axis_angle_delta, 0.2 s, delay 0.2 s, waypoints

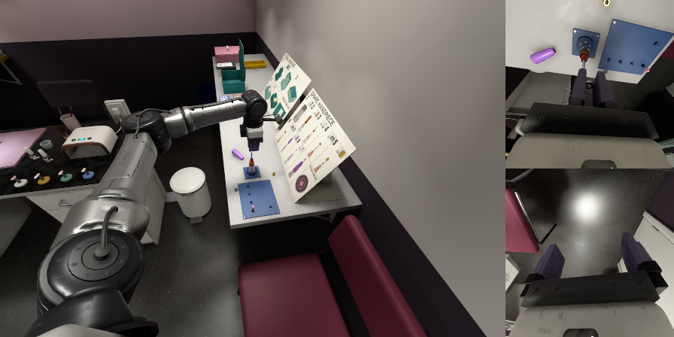R 443 -438 21, 0 0 -100, 0 -100 0, 94. L 453 617 163, 0 -1 -100, -26 -96 1, 15. Base. Head 65 46. Camera 194 73 662, 30 63 -72, 91 -43 0

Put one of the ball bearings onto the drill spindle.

right position: 0.0 0.0 0.0
left position: 0.7 1.0 -1.4; rotation: 0.95 -0.21 0.25 0.5; gripper: 0.0
base: 0.0 0.0 0.0
